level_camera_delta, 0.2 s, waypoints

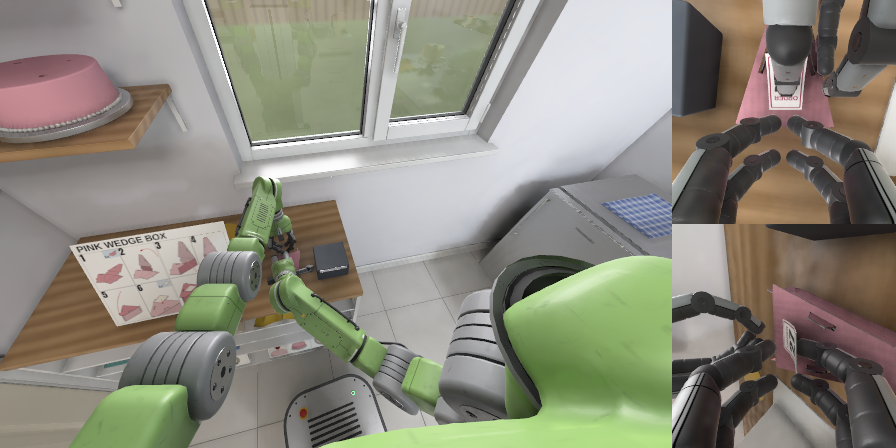R -189 704 400, -29 64 71, 23 77 -60, 16, tips 18 -14 147, 18 18 146, -18 14 146, -18 -14 146. L -195 703 468, 5 99 -16, -94 -1 -35, 5, tips 18 10 147, 18 -10 146, -18 -10 147, -18 10 147. Base. Camera 1658, 0 77 64, 100 0 0

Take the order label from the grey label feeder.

R500503500500500500502t500500500i500501501m500501501r500499500 L501511499500500499501i500500501m500500500r500501500 B500500500
